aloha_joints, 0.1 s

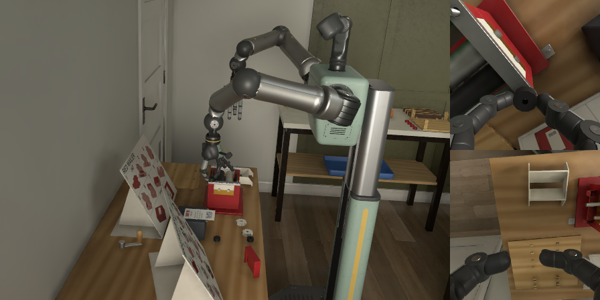R joints 137 55 -128 123 -78 22 62, 438 -302 309, 0 0 -100, 0 100 0, 27, tips 0 -23 129, 23 102 129, 0 21 130, -23 102 129. L joints 107 17 -123 99 -60 12 39, 517 80 148, -1 0 -100, 66 75 -1, 22, tips 0 21 145, 23 -103 129, 0 -19 146, -23 -102 129. Torso joints 812. Base. Camera 449 1793 909, 1 -94 -35, -100 -3 6
[1.863, 0.290, -2.144, 1.723, -1.047, 0.211, 0.683, 0.17, 0.000, 0.021, 0.145, 0.023, -0.103, 0.129, 0.000, -0.019, 0.146, -0.023, -0.102, 0.129, 2.398, 0.957, -2.237, 2.154, -1.365, 0.392, 1.079, 0.21, 0.000, -0.023, 0.129, 0.023, 0.102, 0.129, 0.000, 0.021, 0.130, -0.023, 0.102, 0.129, 0.812, 0.000, 0.000, 0.000]

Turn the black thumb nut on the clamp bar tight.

[1.882, 0.278, -2.173, 1.728, -1.017, 0.224, 0.452, 0.03, 0.000, -0.011, 0.127, 0.023, -0.096, 0.134, 0.000, 0.025, 0.116, -0.023, -0.096, 0.135, 2.398, 0.957, -2.237, 2.154, -1.365, 0.392, 1.079, 0.21, 0.000, -0.023, 0.129, 0.023, 0.102, 0.130, 0.000, 0.022, 0.130, -0.023, 0.102, 0.130, 0.812, 0.000, 0.000, -0.001]
